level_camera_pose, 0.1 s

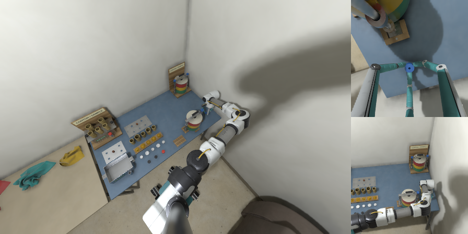R 330 1075 685, 0 100 0, 20 0 98, 22, tips 0 -17 198, 15 9 199, -14 9 199. Base. Head -46 59. Camera 1102, 0 86 51, 100 0 0
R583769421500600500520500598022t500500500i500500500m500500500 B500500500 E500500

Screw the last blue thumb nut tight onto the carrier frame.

R577756421500600500510500600007t500510497i488493496m513492495
